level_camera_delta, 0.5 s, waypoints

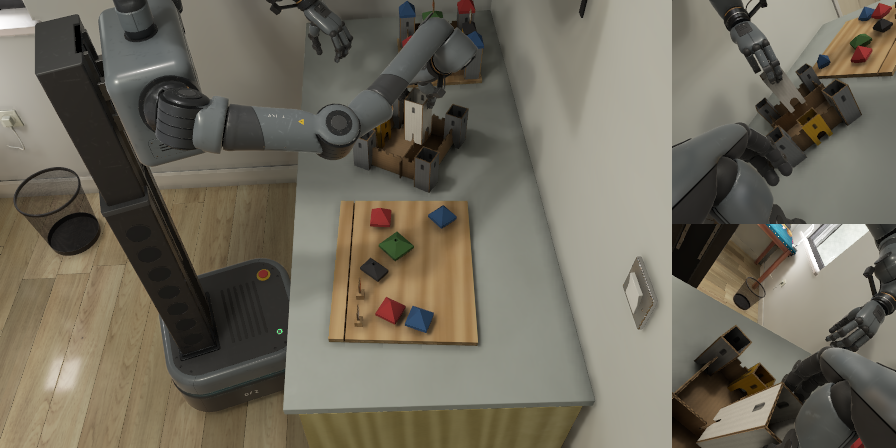R 119 1041 1247, 12 97 19, -86 0 51, 48, tips 17 15 123, 26 79 125, 6 79 124, -14 43 56. L -105 1041 1468, 1 100 0, -86 0 51, 45, tips 17 -16 123, 26 -78 124, 6 -78 124, -15 -78 121. Base. Camera 1232, -6 77 64, 100 8 0

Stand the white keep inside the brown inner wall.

R500531500500499499485t501510499i499495500m500496499r500500500 L500500500500500500501t500500500i500500500m500500500r500499500 B500500500
